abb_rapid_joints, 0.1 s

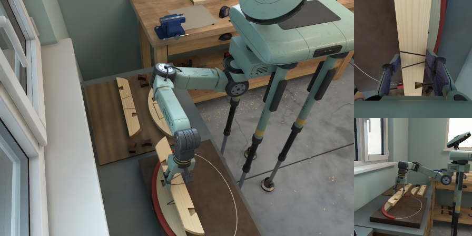R joints 4 108 -83 95 -79 96 0, 619 369 121, 14 0 -99, 99 3 14, 58. Torso joints 563. Base. Camera 777 874 1097, -20 -62 -76, -96 29 1
MoveAbsJ [4.2,108.4,-82.7,94.7,-79.0,95.7,-0.1], vmax, fine, tool0;
g_MoveTo 58.1;
Set_torso [562.8];
Set_base [0.0,0.0,0.0];

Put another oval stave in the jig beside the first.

MoveAbsJ [-1.8,108.4,-84.4,92.2,-79.5,95.0,2.9], vmax, fine, tool0;
g_MoveTo 47.1;
Set_base [-0.1,-0.2,0.0];
